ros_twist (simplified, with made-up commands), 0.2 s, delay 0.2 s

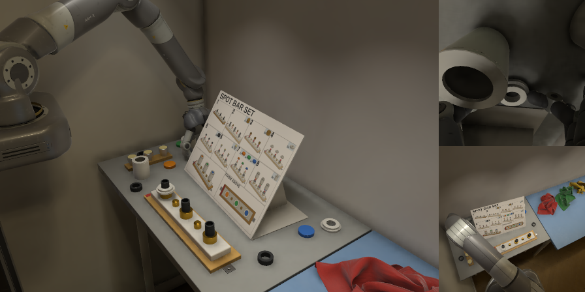R 631 188 13, 3 -27 -96, 100 8 1, 44, tips 0 -35 159, 30 116 164, 0 33 161, -30 100 174. Camera 76 -922 664, 43 78 -45, 87 -49 -2

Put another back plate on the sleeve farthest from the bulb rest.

twist: {linear: {x: -0.088, y: -0.015, z: 0.073}, angular: {x: 0.05, y: -0.25, z: 0.00}}
gripper: {position: 0.029}
thumb: {thumb_x: 0.000, thumb_y: 0.000, thumb_z: 0.000}
index: {index_x: 0.000, index_y: 0.000, index_z: 0.000}
middle: {middle_x: 0.000, middle_y: 0.000, middle_z: 0.000}
ring: {ring_x: 0.000, ring_y: 0.000, ring_z: 0.000}
